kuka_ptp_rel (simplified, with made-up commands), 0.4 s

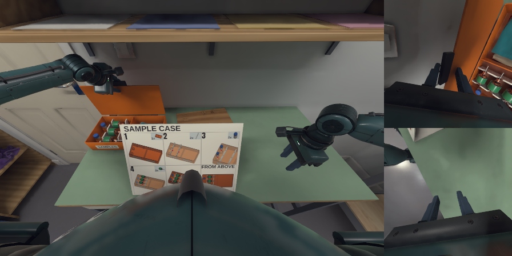R joints 84 84 -98 127 82 -80 -41, 329 -345 154, 0 0 -100, 100 -9 0, 42. L joints 95 57 -100 87 62 -46 -46, 657 349 266, 73 2 -69, -69 1 -73, 38. Torso joints 471. Base. Head 0 48. Camera 108 0 577, 67 0 -74, 0 -100 0

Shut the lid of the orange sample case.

R: PTP_REL {A1 0.00, A2 0.06, A3 -0.02, A4 0.02, A5 -0.01, A6 0.03, A7 -0.03}
L: PTP_REL {A1 0.40, A2 3.55, A3 0.34, A4 5.93, A5 -1.74, A6 -2.11, A7 2.24}
L: GRIP(30.4)
